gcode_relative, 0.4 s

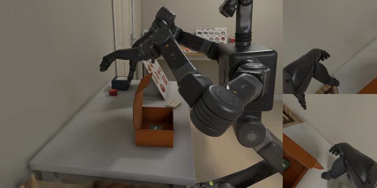R 461 -14 1112, 0 -1 -100, 99 17 0, 79, tips 15 0 125, 21 94 126, 4 94 125, -12 94 122, -27 91 108. L 518 238 1110, 46 -5 -89, -88 14 -46, 88, tips 15 5 125, 21 -99 126, 4 -99 125, -13 -99 122, -27 -97 106. Base. Camera 292 1018 1330, 16 -92 -35, -99 -17 -1

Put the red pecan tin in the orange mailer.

T1 G91 G1 X0.3 Y-3.4 Z-0.1 A0.0 B0.0 C0.0 S78.8
T2 G91 G1 X0.3 Y-3.3 Z0.9 A0.0 B0.0 C0.0 S88.3
M100 (base) 5.2 -65.1 -1.8
